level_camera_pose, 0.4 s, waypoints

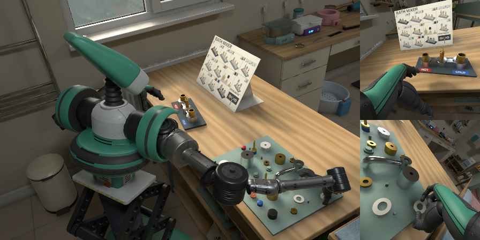R 438 907 727, 0 100 -1, 47 1 88, 17, tips 17 24 107, 18 68 108, 6 45 64, -10 41 58, -21 41 53. L -219 853 1363, 36 89 -29, -70 5 -72, 96, tips 15 12 123, 21 -106 124, 4 -106 125, -13 -107 122, -28 -104 102. Base. Camera 927, -6 58 81, 100 10 0
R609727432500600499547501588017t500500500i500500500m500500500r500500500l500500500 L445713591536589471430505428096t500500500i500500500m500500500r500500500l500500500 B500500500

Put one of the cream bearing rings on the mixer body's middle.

R605713437499600499544501590002t500503499i501496499r500501499l501499500
